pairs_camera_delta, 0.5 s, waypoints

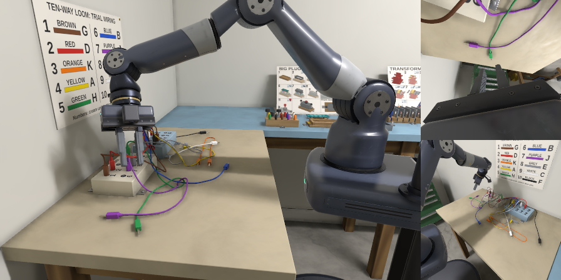R -172 45 576, 15 97 -19, 88 -5 47, 24. Base. Camera 349, -1 -95 -32

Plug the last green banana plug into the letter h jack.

position x=+7 y=+87 z=-8 rotation rx=-13.3 ry=+12.3 rz=-9.4 | base forward=+0 left=+0 turn_left=+0.0
